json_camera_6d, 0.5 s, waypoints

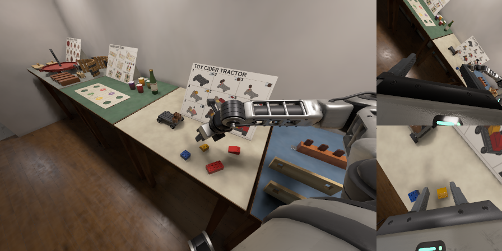R 66 45 535, -27 38 89, 84 -35 41, 52. L -498 64 50, 17 -24 96, 91 -32 -25, 110. Base. Head -26 40. Camera 454, 0 -76 -65
{"right": {"position": [0.066, 0.045, 0.535], "rotation": [-0.462, -0.858, 0.223, 0.845, -0.350, 0.405], "gripper": 0.052}, "left": {"position": [-0.498, 0.064, 0.050], "rotation": [-0.366, -0.916, -0.164, 0.914, -0.322, -0.247], "gripper": 0.110}, "base": [0.000, 0.000, 0.000], "head": [-0.459, 0.706]}

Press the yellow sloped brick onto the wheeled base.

{"right": {"position": [0.071, 0.061, 0.540], "rotation": [-0.481, -0.848, 0.221, 0.830, -0.361, 0.425], "gripper": 0.052}, "left": {"position": [-0.499, 0.064, 0.050], "rotation": [-0.366, -0.916, -0.163, 0.914, -0.322, -0.246], "gripper": 0.110}, "base": [0.000, 0.000, 0.000], "head": [-0.457, 0.706]}
